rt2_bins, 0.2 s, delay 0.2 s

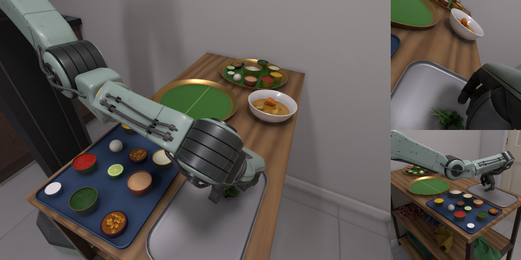R 764 114 27, 0 -1 -100, 8 100 -1, 26, tips 22 25 129, 22 88 130, 8 52 89, -13 48 79. Base. Camera 874 -172 456, -46 60 -65, 77 63 4

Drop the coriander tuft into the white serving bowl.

0 128 128 118 128 128 128 197 128 128 128 128 128 128 128 128 128 128 128 128 128 128 128
